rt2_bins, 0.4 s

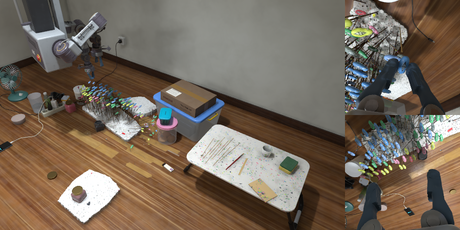R 312 -5 492, 0 0 -100, 0 -100 0, 72. L 342 261 252, 11 -10 -99, 87 49 5, 13. Base. Camera -386 -1649 1306, 52 61 -60, 77 -64 2

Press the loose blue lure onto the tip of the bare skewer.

0 128 128 128 128 128 128 0 128 127 121 128 128 128 219 128 128 128
